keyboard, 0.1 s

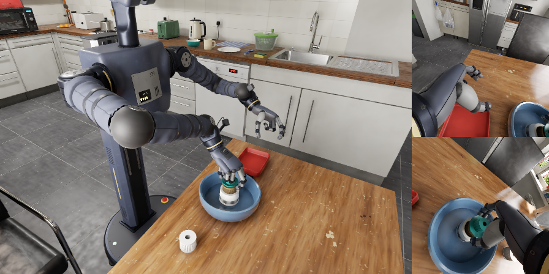R 88 585 662, 1 100 1, 78 0 -62, 58, tips 15 10 124, 24 83 126, 6 84 125, -10 41 64, -21 39 56. L 255 510 846, -4 71 -70, -100 0 6, 68, tips 15 -5 124, 24 -89 126, 6 -88 125, -10 -40 66, -21 -39 60. Base. Camera 689, 0 52 85, 100 0 0

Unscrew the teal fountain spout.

R> r1 e11 x1 ring 0 0 1 little 0 0 1
